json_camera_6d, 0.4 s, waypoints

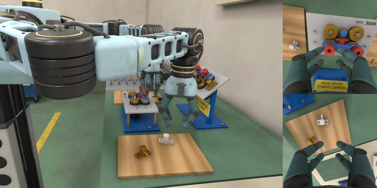R 104 75 552, -3 94 35, 98 9 -18, 31, tips 19 -23 131, 19 24 131, -19 23 131, -19 -23 131. L 33 -15 779, -3 94 34, -23 -34 91, 34, tips 19 25 131, 19 -25 131, -19 -25 131, -19 25 131. Base. Camera 392, 3 -94 -34
{"right": {"position": [0.104, 0.075, 0.552], "rotation": [0.201, -0.337, 0.920, 0.979, 0.095, -0.179], "gripper": 0.031, "thumb": [0.019, -0.023, 0.131], "index": [0.019, 0.024, 0.131], "middle": [-0.019, 0.023, 0.131], "ring": [-0.019, -0.023, 0.131]}, "left": {"position": [0.033, -0.015, 0.779], "rotation": [-0.972, 0.048, -0.231, -0.234, -0.337, 0.912], "gripper": 0.034, "thumb": [0.019, 0.025, 0.131], "index": [0.019, -0.025, 0.131], "middle": [-0.019, -0.025, 0.131], "ring": [-0.019, 0.025, 0.131]}, "base": [0.000, 0.000, 0.000]}

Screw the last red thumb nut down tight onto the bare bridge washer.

{"right": {"position": [0.104, 0.075, 0.552], "rotation": [0.201, -0.336, 0.920, 0.979, 0.094, -0.179], "gripper": 0.030, "thumb": [0.018, -0.024, 0.131], "index": [0.019, 0.024, 0.132], "middle": [-0.019, 0.023, 0.131], "ring": [-0.019, -0.023, 0.131]}, "left": {"position": [0.020, -0.020, 0.791], "rotation": [-0.277, 0.320, -0.906, -0.960, -0.123, 0.250], "gripper": 0.034, "thumb": [0.019, 0.026, 0.131], "index": [0.019, -0.024, 0.131], "middle": [-0.019, -0.024, 0.131], "ring": [-0.019, 0.025, 0.131]}, "base": [0.000, 0.000, 0.000]}
